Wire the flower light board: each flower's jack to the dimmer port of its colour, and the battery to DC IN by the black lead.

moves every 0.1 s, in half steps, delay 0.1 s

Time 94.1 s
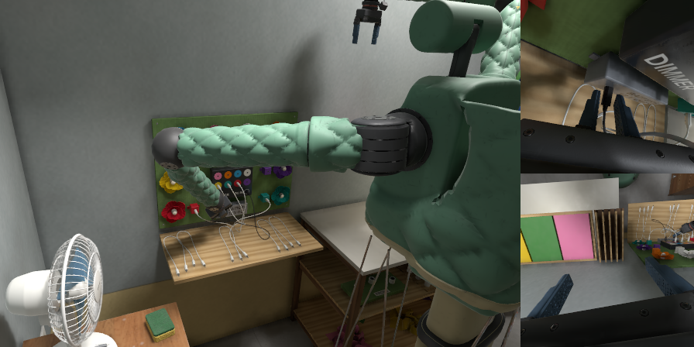C523 R611509642500600500417500445110e727466589 L467705610513570571579450535022e444580478

L514488469501498498500
L525484450498488492500
L535482435495476484487
L539482432490462472500
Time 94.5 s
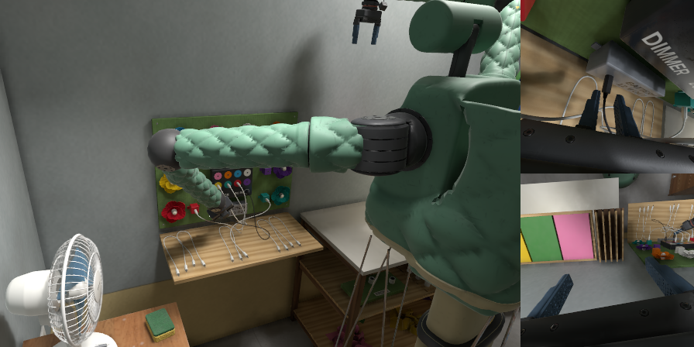C523 R611510643500600500417500445110e727466589 L470703603512570571576448539022e442579472

L538486437488450464500
L536488446485444460500
L534494450483440459500
L530496457481440463500
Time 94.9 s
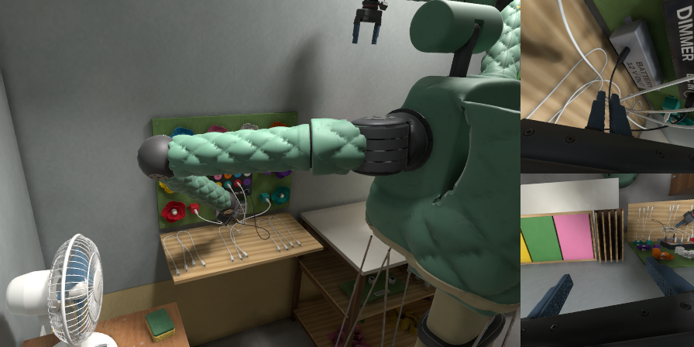C523 R611509642500600500417500445110e727466589 L477700590505574567542438566008e440581459

L529498459479440464500
L529496463479440464500
L527498467478440465500
L524500468476438469500
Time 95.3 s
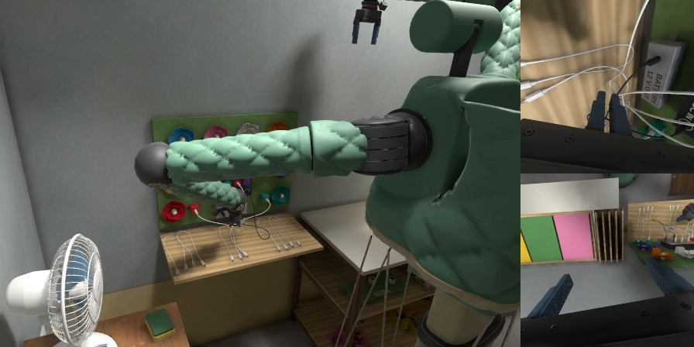C523 R611509643500600500417500445110e727466589 L483700581499583555490445583008e439584454

L521502468473438470500
L519504474472440471500
L518506475470438475500e505506537
L518508475467438478500
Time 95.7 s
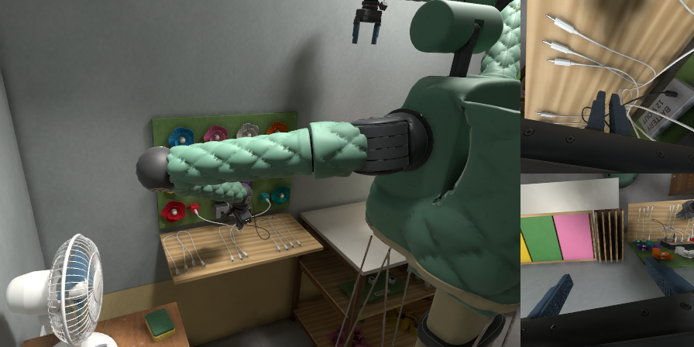C523 R611509642500600500417500445110e727466589 L488700574497593536441469575008e440587455

L514508478466438479500
L514512478464438483500
L511514479463438485500e513516552
L511514483461442488500
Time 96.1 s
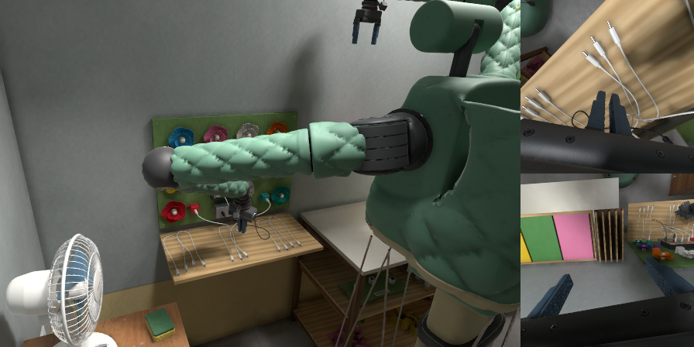C523 R611509643500600500417500445110e727466589 L491703569501600510409497542008e442589463

L509516484458442489500
L509520482457440491500
L507522483455442494500
L506526485454446496500e526532562
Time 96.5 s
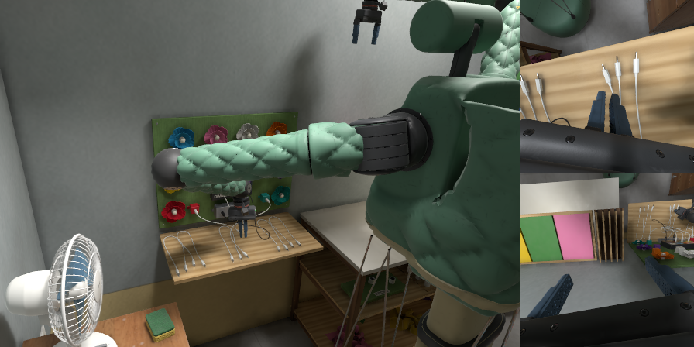C523 R611509643500600500417500445110e727466589 L493707566511598482401511496008e445593472

L504526488458452498500
L500524491464460499500
L501524494471468498500
L501520494482478499500
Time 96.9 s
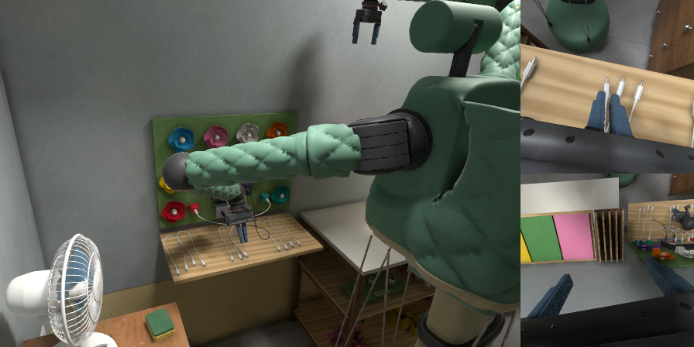C523 R611509643500600500417500445110e727466589 L493713564523589460408506460008e450600482

L500516496488488501500
L500508496496496500500
hold
L499498497
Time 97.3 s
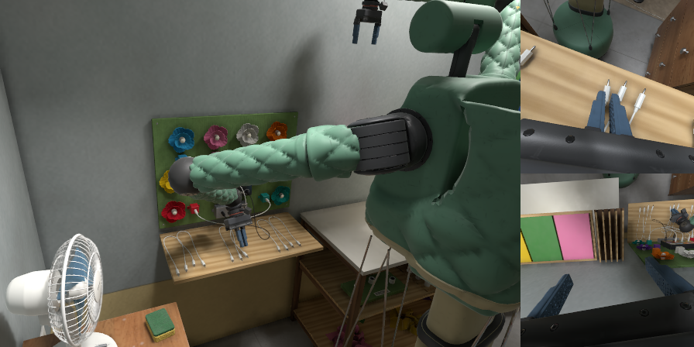C523 R611509643500600500417500445110e727466589 L494718563530583452415500447008e452604485

hold
L503498495
L511502479500498500500
L523506462e498504490
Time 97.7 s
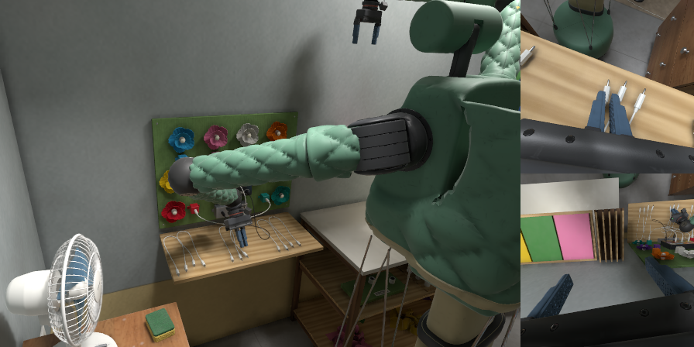C523 R611509643500600500417500445110e727466589 L494718563530583453415500447008e452604485

L524512459
L521516466
L513526475
L507528488
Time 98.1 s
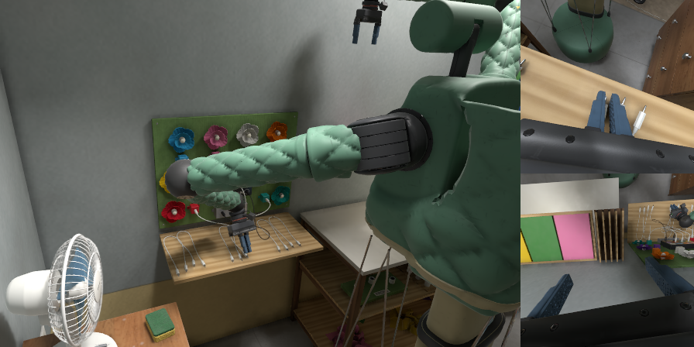C523 R611509643500600500417500445110e727466589 L498720556530583453416500446008e451604480

L502522496
L501510498502500501508
L501502498
hold
